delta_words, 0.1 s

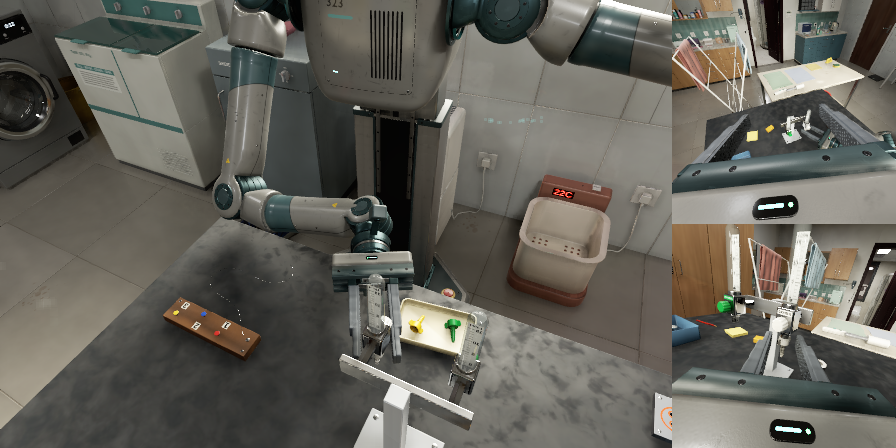R 17 558 324, -2 7 -100, -100 0 2, 44. L 332 124 404, -71 43 -56, -66 -13 74, 128. Camera 1505, -5 68 73, 100 7 0

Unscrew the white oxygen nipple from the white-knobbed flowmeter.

R right 1 ccw 24 L right 0 tipaway 0
